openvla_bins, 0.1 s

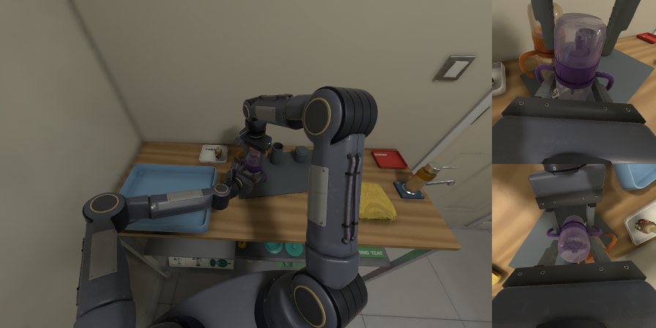R 33 -24 776, 0 66 75, -81 -44 38, 60. L 31 27 830, 54 -37 76, 82 43 -37, 67. Base. Camera 706, 0 -66 -75

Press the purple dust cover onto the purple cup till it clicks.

128 128 128 128 128 128 167 128 128 128 128 128 128 180 128 128 128
